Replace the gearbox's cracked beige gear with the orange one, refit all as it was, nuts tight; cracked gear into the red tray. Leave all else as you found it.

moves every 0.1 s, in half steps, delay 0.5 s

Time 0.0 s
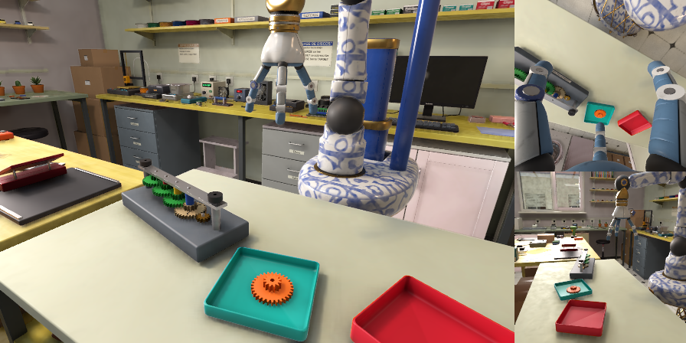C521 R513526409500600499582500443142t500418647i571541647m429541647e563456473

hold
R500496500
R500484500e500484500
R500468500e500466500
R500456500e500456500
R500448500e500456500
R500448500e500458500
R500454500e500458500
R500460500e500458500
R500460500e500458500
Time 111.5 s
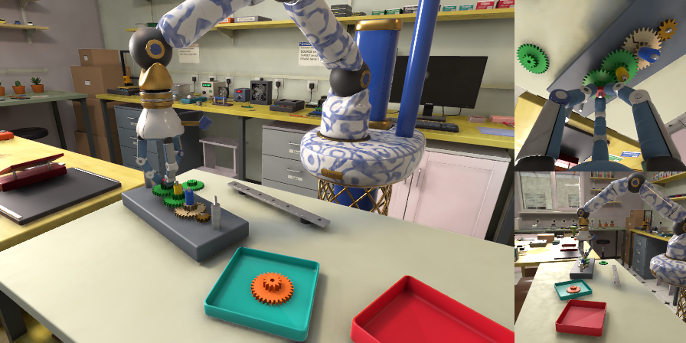C521 R452560396500600500458500409012t500487647i513507647m488507647e514461434

R500496500
R500492500
R500488500
R500490500
R500494500
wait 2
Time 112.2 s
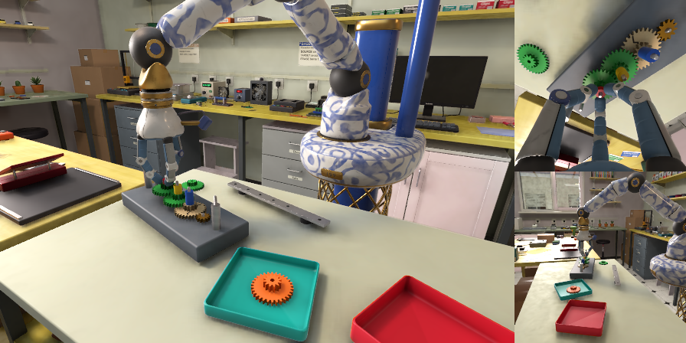C521 R452560396500600500458500409012t500487646i512507647m488507647e514461434

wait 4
R500494500
R500486500
R500482500
R500482500
R499482502m508497496
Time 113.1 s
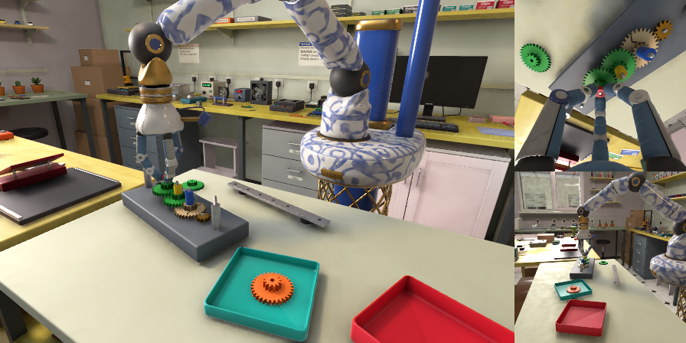C521 R452558396500600500458500409011t500487646i512507647m489507646e515460434

R503480507
R517484525
R533488548
R547494571
R554506585
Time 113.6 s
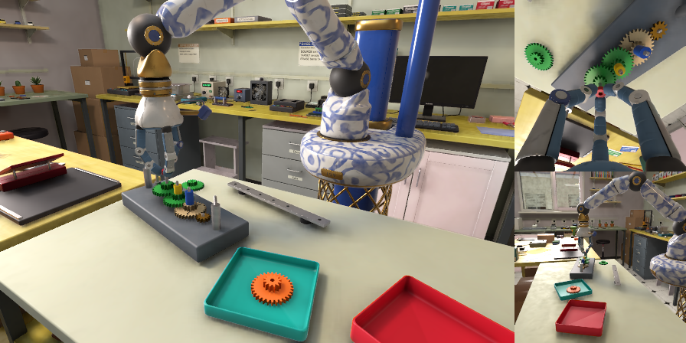C521 R452554396500600500458500409011t500487646i512507647m489507646e515459435

R552534581
R543562566
R531588544
R519596526
R508582513
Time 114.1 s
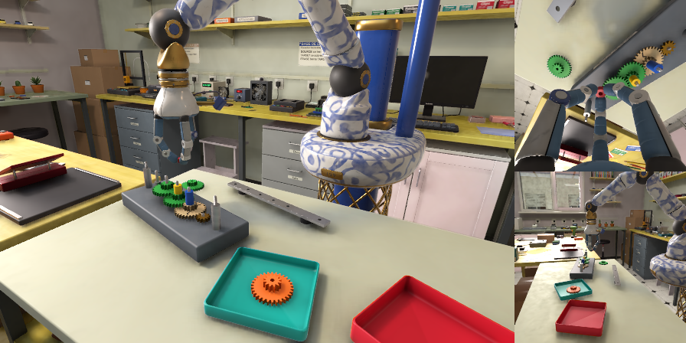C521 R460552408500600500458500409011t500487646i512507647m489507646e521450441

R502558504
R501534498
R501518498m507496496
R500508500
hold
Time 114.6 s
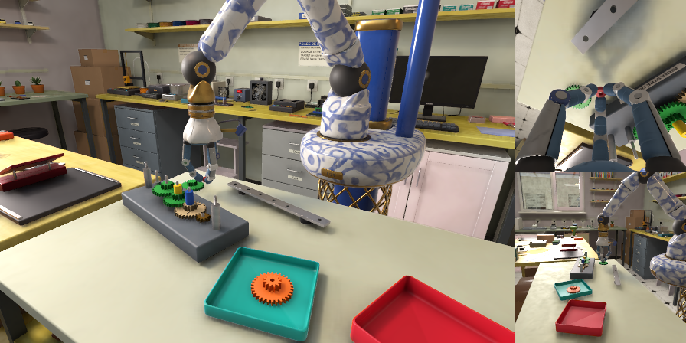C521 R469572422500600500458500409011t500487646i512507647m489507646e520449445

hold
R500500500t500503499i496498498m503498499
Rt500501500i499500500m500500501
R500498500t500499500i501501500m499501500
Rt500498500i502501500m499501500
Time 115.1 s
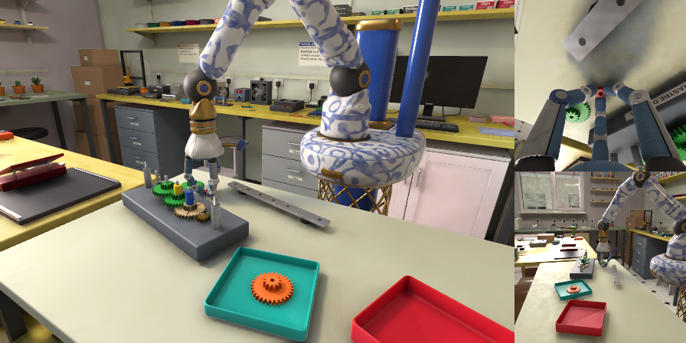C521 R469579422500600500458500409011t500487646i512507647m489507646e516453443

Rt500498499m498501499
Rt500497500i502501500m498501500
R500500500t500492500i507504500m493504500
Rt500490500i509505500m491505500
hold
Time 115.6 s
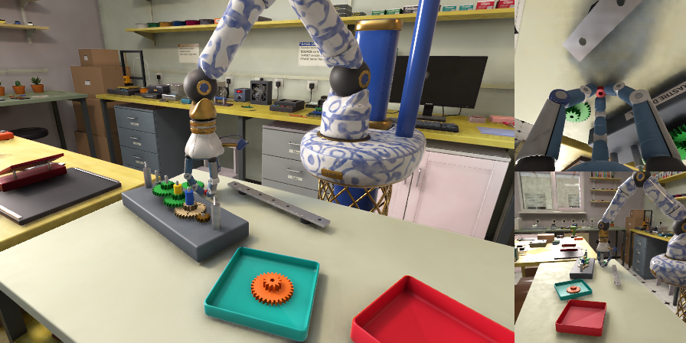C521 R469578422500600500458500409014t500486647i513508647m487508647e516453443

hold
hold
hold
R500492500
R500480500
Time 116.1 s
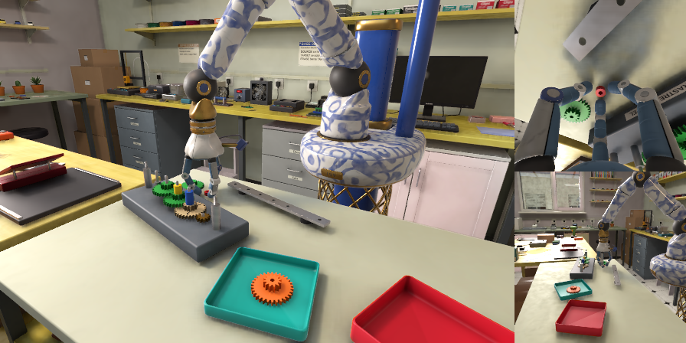C521 R469578422500600500458500409030t500476647i520512647m481511646e516453443

R500458500500502500500
R498436496500506500500
R494418491500510500500
R488410482500512500500
R475420465501512498500
R462440444501512498500
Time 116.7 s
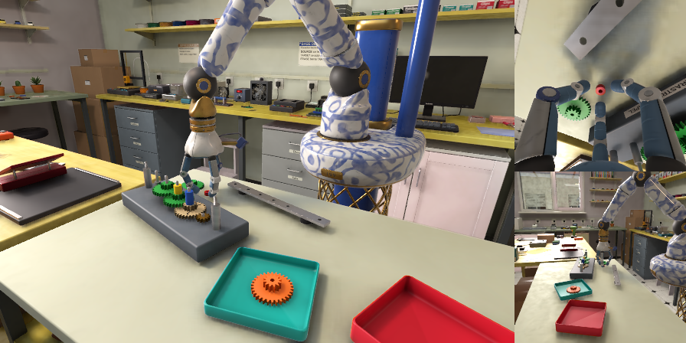C521 R469576422500600500458500409036t500474646i523513647m478513646e517452443

R453464429500514500500
R449486421500514500500
R451504425500512500500
R458514437499508502500
R474514459499506502500
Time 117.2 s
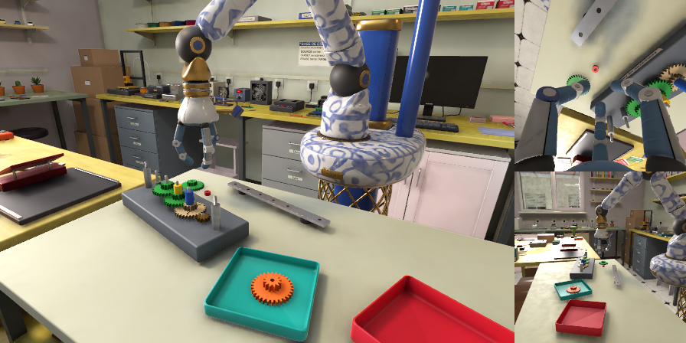C521 R466556417500600500450500413036t500474646i523513647m478513646e525446446

R489512483
R498510496
hold
hold
hold
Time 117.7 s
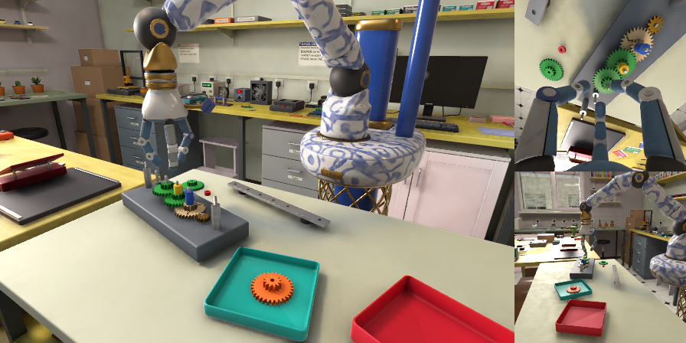C521 R454552399501600501441501419036t500474646i523513647m478513646e517457436

hold
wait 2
R502516501
R501532503
R499540502
R500536500
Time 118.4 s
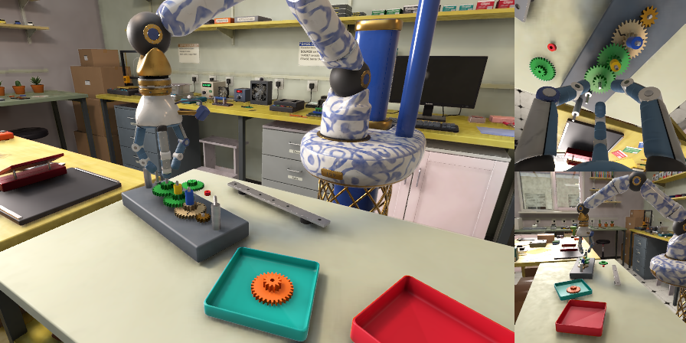C521 R452554396500600500440500420036t500474646i523513647m478513646e516459434

R500522500
hold
hold
Rt500503500i497498500m502499500
Rt500505500i495497500m504498500
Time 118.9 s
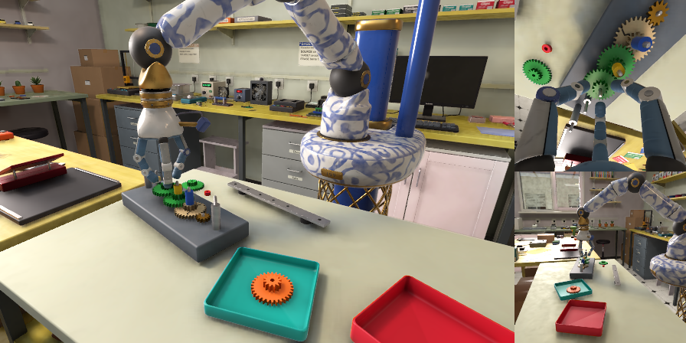C521 R452561396500600500440500420036t500474646i523513647m478513646e515461433

hold
Rt500505500i495497500m504498500
Rt500505500i495497500m504498500
Rt500500501i498499500m504497500
Rt500499500i500500499m504497500
Rt500504498i495497497m503498498
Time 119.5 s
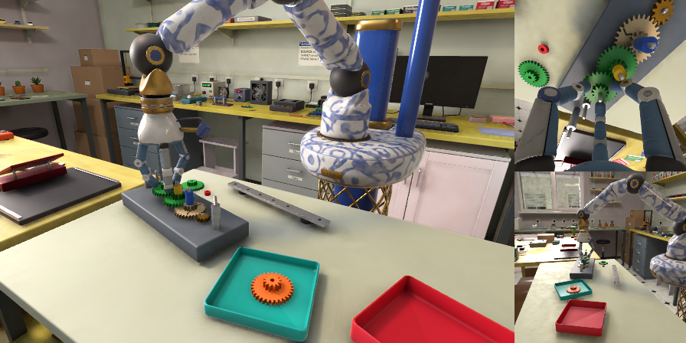C521 R452563396500600500440500420032t500476646i521512647m479512646e514462433

Rt500510496i490494495m507496496
Rt500511496i488493495m508496495
Rt500509496
Rt500508497m509496496
R500498500i490492495
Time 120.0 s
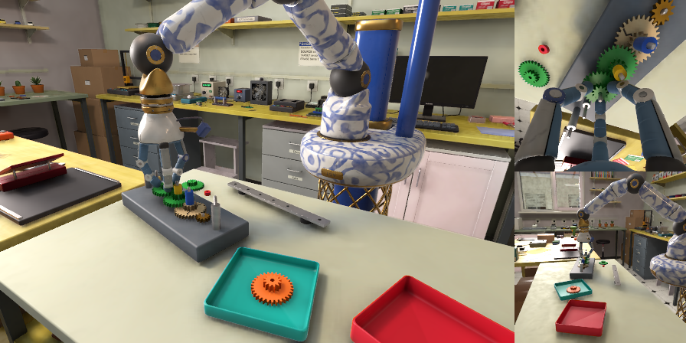C521 R452562396500600500440500420025t500479648i518510647m483510647e514462433

R500486500
R500472500
R500462500
R500456500t500509496i489493495m510495495
R500454500t500510495i488492494m511494494
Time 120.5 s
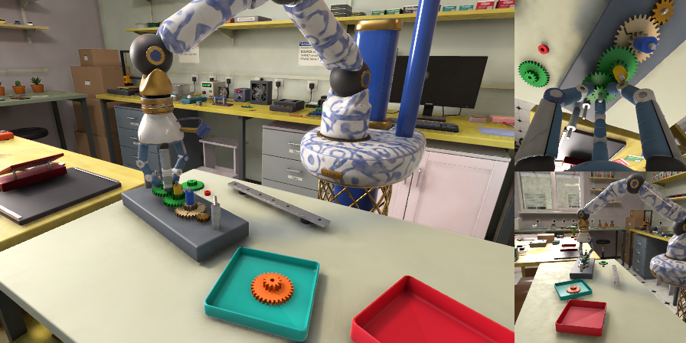C521 R452563396500600500440500420022t500481646i516510647m484509646e514462433

R502454501t500511495i487492493m512493494
R518462509500502500500
R540474519
R564484530500504500500e552450519
R582496539500506500500
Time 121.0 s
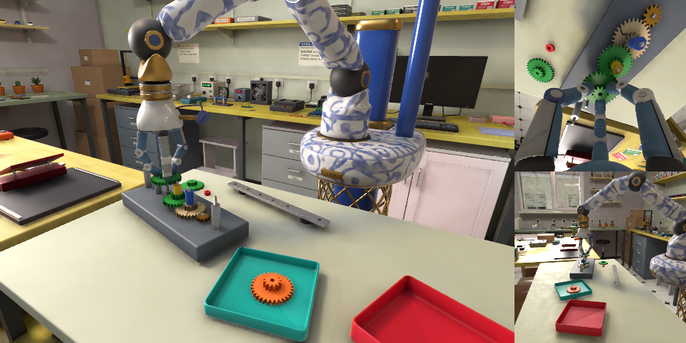C521 R452555396500600500440500420021t500481647i516509646m484509646e516459434

R585516541500508500500
R581536541501508498500
R564562530501506498500
R544584521501506498500
R524594511501506498500
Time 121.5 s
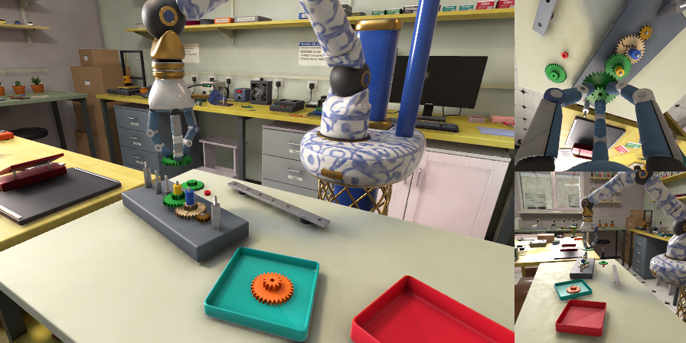C521 R460547400500600500438500421020t500482646i516509646m484509646e524450438

R513590506501506498500
R505568503500506500500
R503546502i488491493m513494493
R502528501
R500516500
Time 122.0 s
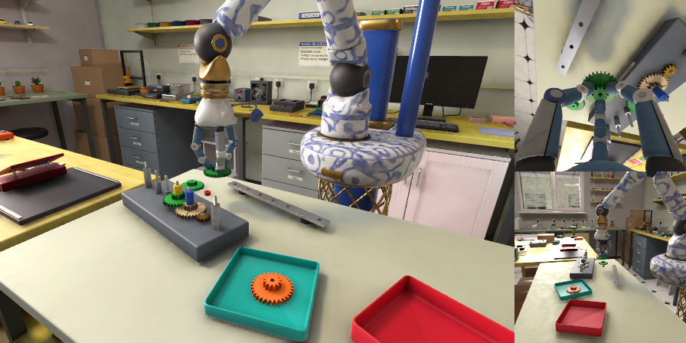C521 R479560409500600500433499426020t500482646i516509646m484509646e532444441

hold
R500502500
hold
hold
Rt500505498i494496497m506497497
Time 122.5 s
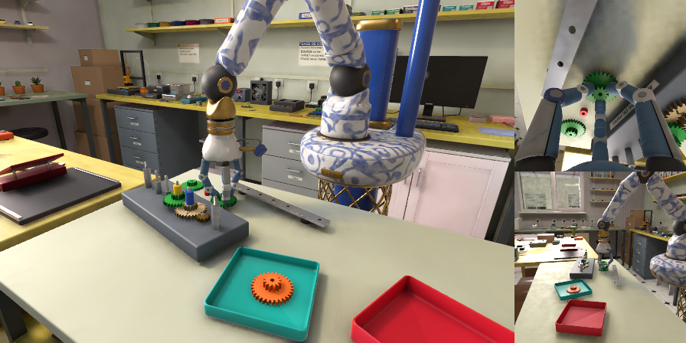C521 R481577410500600500431500428020t500482646i516509646m484509646e525451435

Rt500499500i499500500m501500500
Ri501500500m499500500
Rt500498500i501500500m499501500
Rt500498500i502501500m499501500
Rt500497500i503501500m498502500
Rt500496500i504502500m497502500
Rt500495500i504502500m496503500
R500500500i504502501
Ri504502501m497502500
R500492500t500498501i503502501
R500476500t500500501i499500500m500499500
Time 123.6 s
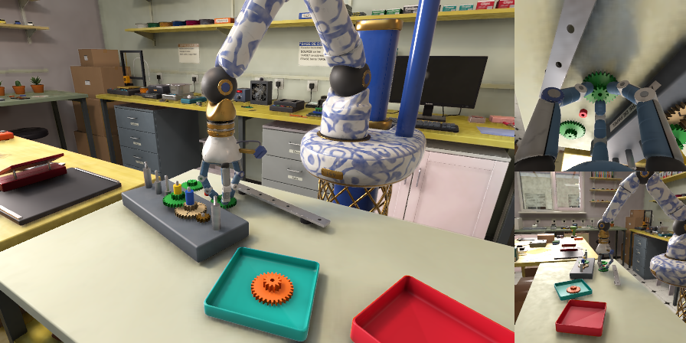C521 R481577410500600500431500428025t500479646i518510646m482510646e525451435

R497448498500498500500t500506498i492496497m507495498
R494420494500496500500t500511496i485492494m513492495
R484406485500492500500t500501500i500500501m499501501
R470406469500490500500t500495502i506504503
R450430448501492498500
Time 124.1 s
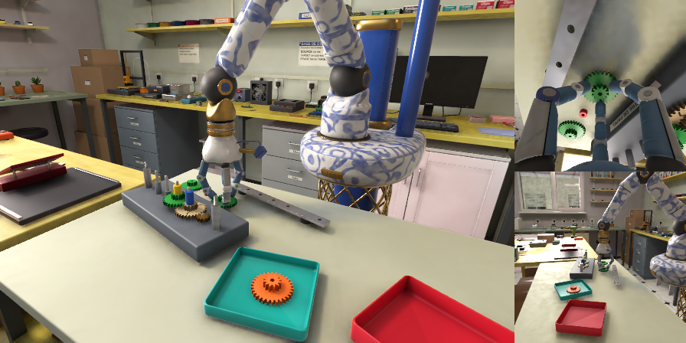C521 R481577410500600500431500428034t500475646i522512646m479513645e525451435

R432464432501492498500
R426492426500492500500m498501501
R432506432499492502500
R452512452499494502500i501500500
R478516476
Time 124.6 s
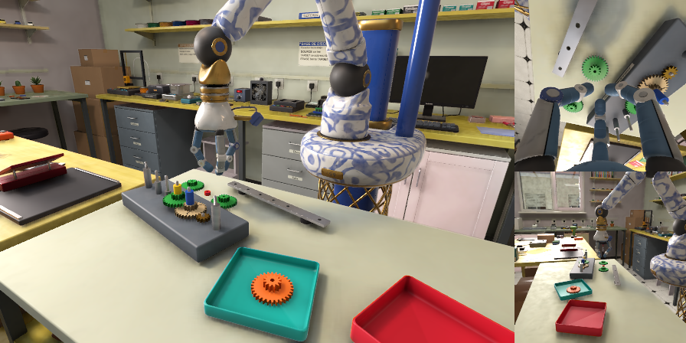C521 R477556407500600499434499425025t500479645i517509645m482510645e532444441

R494514494
hold
hold
hold
hold
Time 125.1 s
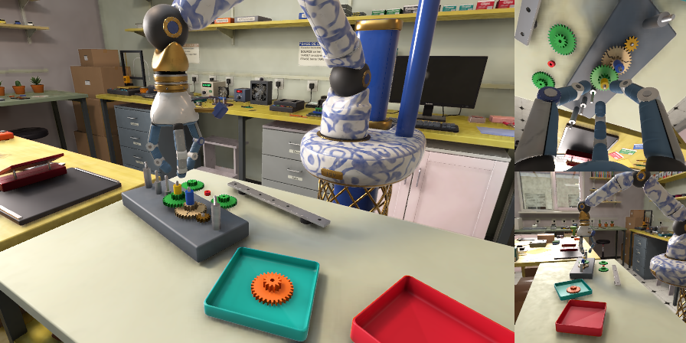C521 R461552390500600500440500420034t500475647i521512647m478513647e521456432

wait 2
R500514500i499500500m501499500
R502528501t500504499i495497498m506497498
R502534501501500498500t500502500i498499500m502499500
R502530501t500503499i497498499m503498499
R500518500t500507498i492495497m508495497
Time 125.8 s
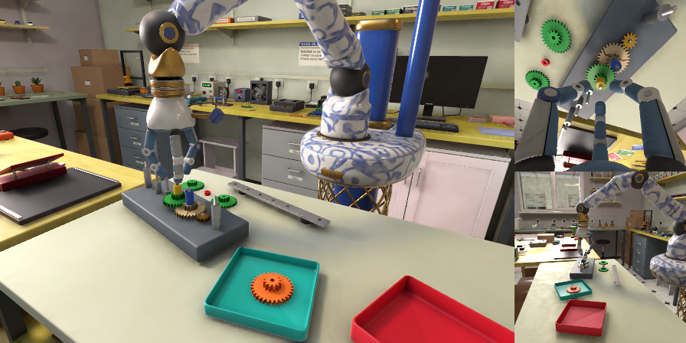C521 R460554389500600500440500420034t500475647i522512647m478513647e521457431

Rt500501500i499499500m501499500
R500500500t500505499i494497498m506496498
Rt500497501i504502502m496502502
Rt500500501i501501502m499501502
Rt500502501i499500502m501500502
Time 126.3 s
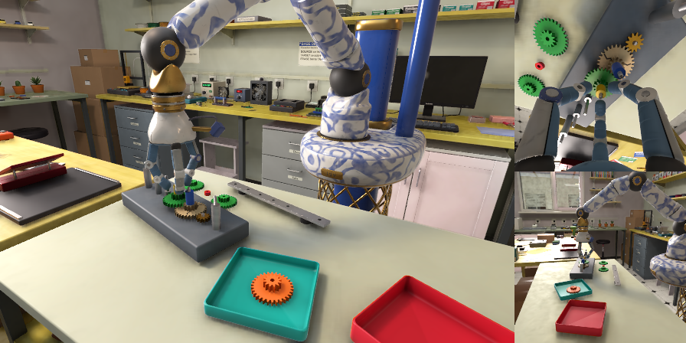C521 R460561389500600500440500420027t500478646i518511646m482511646e519460430

Rt500503501
Rt500504500i496498500m504497500
Rt500504500i496497500m505497500
Rt500505500i496497500m505497500
Rt500504500i499500500m501500500
Rt500502499i496498498m504498498
Rt500505497i491495495m508495495
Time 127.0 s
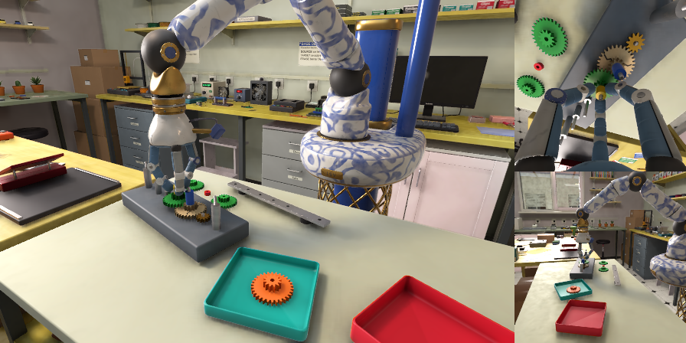C521 R460561389500600500440500420017t500483646i514509647m486508647e519460429

Rt500507495i487492492m513492492
Ri488493493m512493493
Ri489494494m512495494
R500498500t500507497
R500486500
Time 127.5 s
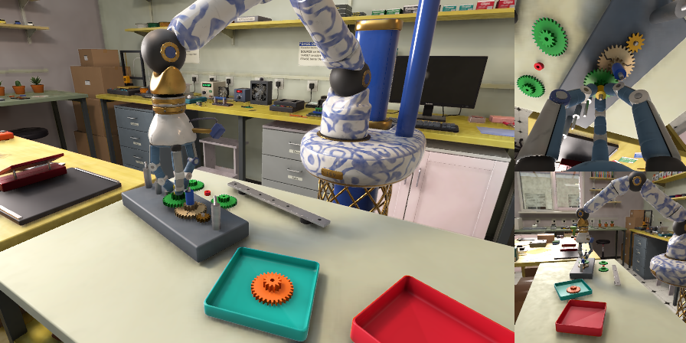C521 R460561389500600500440500420012t500486647i513508647m488507647e519460429

R500474500
R502462501
R500456500
R500454500
R504456501
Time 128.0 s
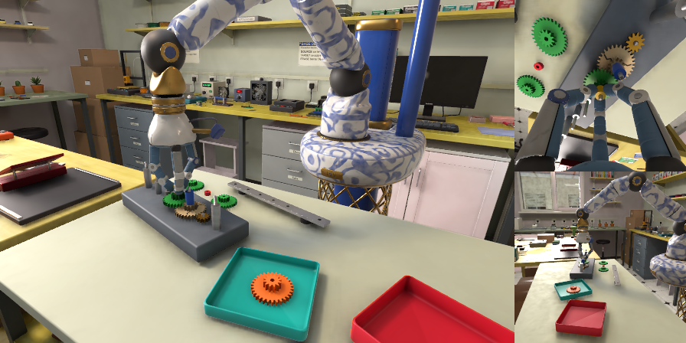C521 R460561389500600500440500420010t500486646i512507646m489506646e519460429

R530466510
R559480519
R582490525
R592498527
R591520528
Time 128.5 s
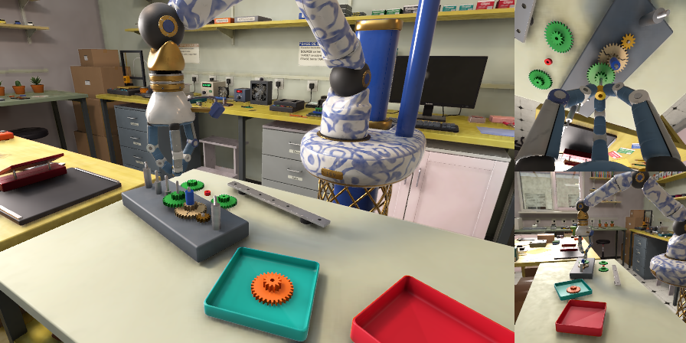C521 R460550389500600500440500420010t500486646i512507646m489506646e521456432

R584542526
R565568518
R545584512
R526594507
R514590504
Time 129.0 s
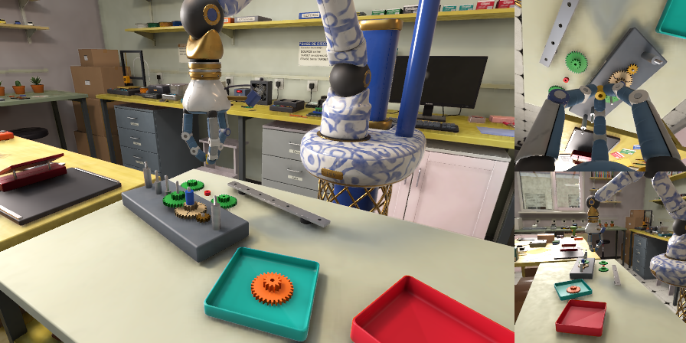C521 R479547395500600500440500420010t500486646i512507646m489506646e533445438

R506570502
R502546501
R501528503
R502516501
hold
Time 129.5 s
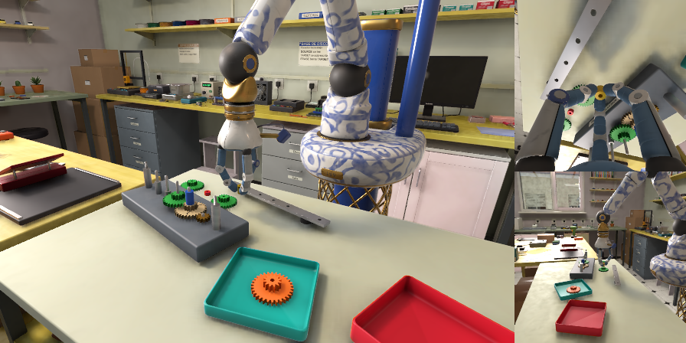C521 R492568399500600500440501420010t500486646i512507646m489506646e535445436

hold
Ri490493494m512497494
hold
Rt500505498i492495496m509497496
Rt500502499i497499499m503499499
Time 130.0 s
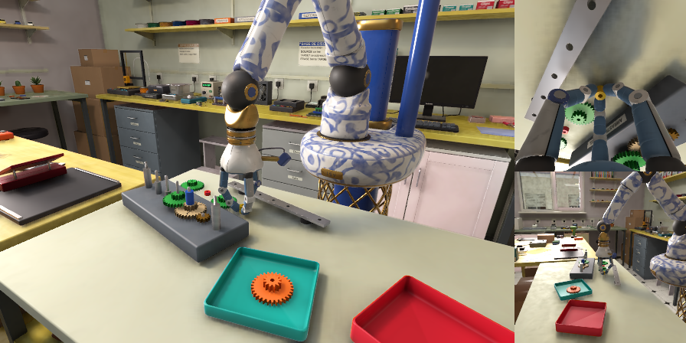C521 R493578399500600500440500420010t500486646i512507646m489506646e530451431

Rt500499500i500501500m499500500
Rt500499500i501501500m498500500
Rt500498500i501501500m498501500
Rt500498500i502501500m498501500
Rt500494500i505503500m494504500
Rt500490500i509506500m490506500
Ri508505500
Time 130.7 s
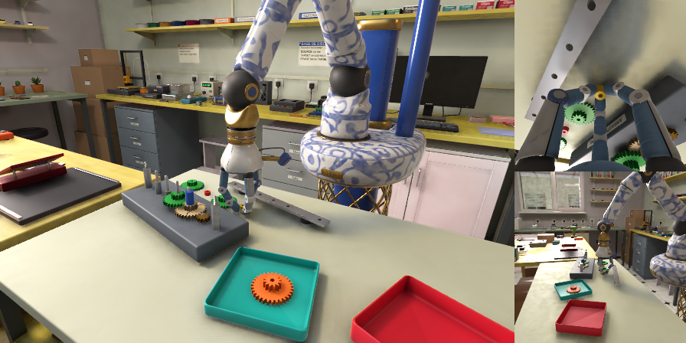C521 R493578399500600500440500420013t500485646i513507647m488506647e530451431

hold
hold
hold
R500496500
R500484500
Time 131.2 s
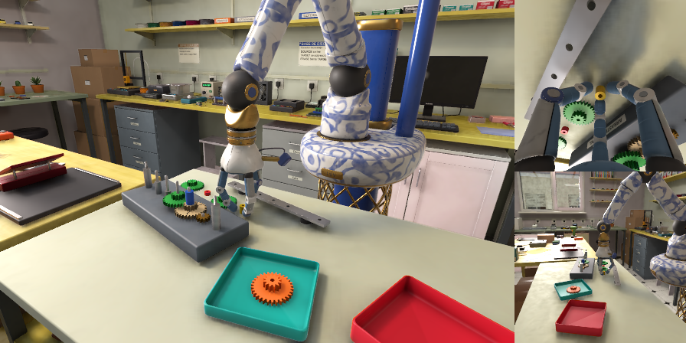C521 R493578399500600500440500420029t500477646i519511647m481510647e530451431

R498468499
R496444499
R491424499
R480412494
R463412488
R437432480
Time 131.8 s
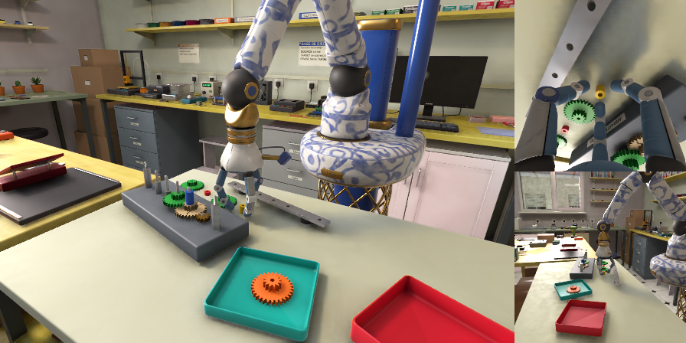C521 R493577399500600500440500420037t500474646i523513647m477513647e530450431

R416458474e470524483
R404482471e453540470
R404498471e444550469
R415508476e448550473
R434514481
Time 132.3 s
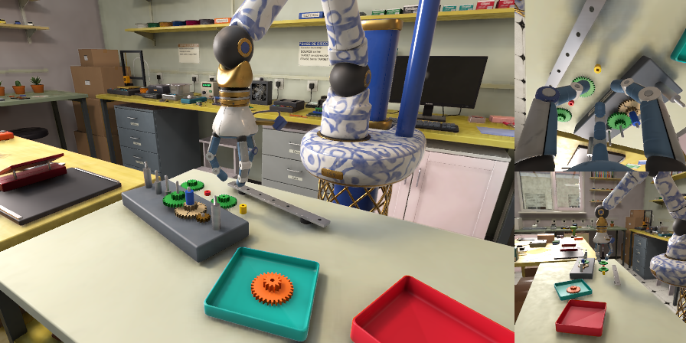C521 R488557397500600500440500420037t500474646i523513647m477513647e536443439

R463514488
R489514495
hold
hold
hold
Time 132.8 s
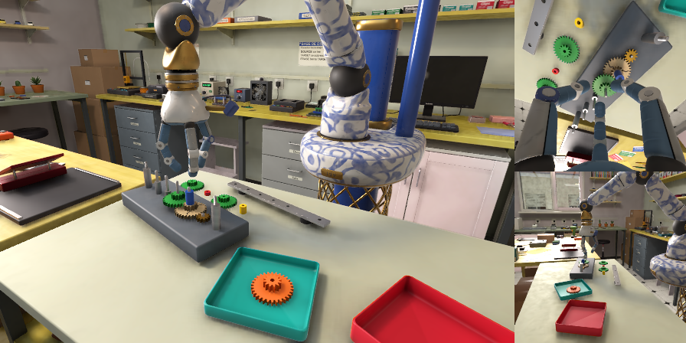C521 R465552390501600501440501420037t500474646i523513647m477513647e524454432

hold
hold
hold
R499510502
R499520502
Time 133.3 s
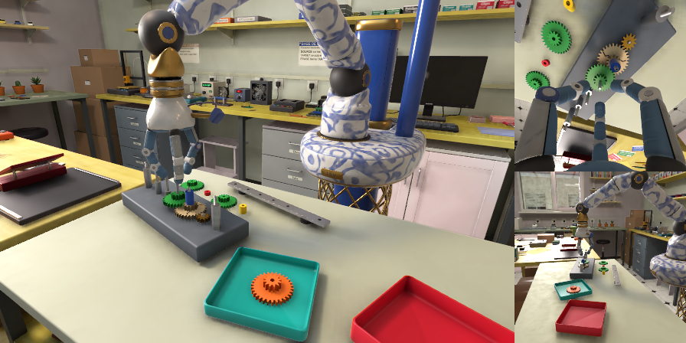C521 R460554389500600500440500420037t500474646i523513647m477513647e521457430

R498536499
R498546499497500501500
R500540500
R501526503
R500512500
R500504500
hold
